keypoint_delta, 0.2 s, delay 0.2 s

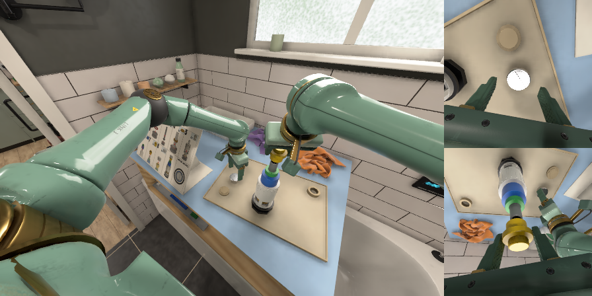R 161 273 323, 6 87 49, -99 1 11, 49. L 59 492 447, 2 100 -1, -42 2 91, 73. Base. Camera 1443, 0 63 78, 100 0 0

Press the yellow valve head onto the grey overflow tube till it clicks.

R498510500490501501510501499 L500500500
